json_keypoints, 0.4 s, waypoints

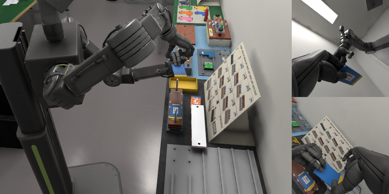R 494 -55 343, 0 0 -100, 100 -6 0, 36, tips 12 6 94, 12 73 95, 5 37 62, -8 34 55, -18 32 50. L 497 -23 287, -10 -99 11, -1 -11 -99, 0, tips 13 -33 105, 20 -46 105, 6 -45 106, -8 -36 47, -18 -35 43. Base. Camera 205 -932 899, 14 76 -63, 98 -18 -1
{"right": {"points": [494.6, -54.8, 462.6, 466.2, -53.3, 342.7, 522.5, -56.9, 342.5], "thumb": [12.5, 6.0, 94.4], "index": [12.1, 73.2, 94.7], "middle": [5.3, 36.8, 62.1], "ring": [-8.2, 33.7, 55.3], "little": [-17.9, 32.5, 49.8]}, "left": {"points": [509.2, 95.9, 273.5, 497.3, -23.8, 277.3, 497.6, -21.5, 297.4], "thumb": [13.3, -32.7, 104.7], "index": [19.8, -46.1, 105.3], "middle": [5.7, -45.1, 106.2], "ring": [-8.3, -35.6, 47.3], "little": [-18.2, -34.8, 43.2]}, "base": [0.0, 0.0, 0.000]}

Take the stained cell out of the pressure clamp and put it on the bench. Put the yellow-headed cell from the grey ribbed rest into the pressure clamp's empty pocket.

{"right": {"points": [494.4, -54.7, 462.6, 466.0, -53.3, 342.7, 522.4, -56.9, 342.6], "thumb": [12.0, 6.4, 94.4], "index": [12.2, 73.2, 94.8], "middle": [5.3, 37.0, 62.5], "little": [-17.4, 32.6, 49.4]}, "left": {"points": [509.3, 96.1, 273.0, 494.2, -23.3, 277.3, 500.2, -21.7, 296.3], "thumb": [14.9, -52.3, 96.9], "index": [18.1, -37.8, 102.1], "middle": [4.4, -34.6, 100.7], "ring": [-8.4, -34.9, 47.9], "little": [-17.9, -34.9, 43.3]}, "base": [0.0, 0.0, -0.001]}
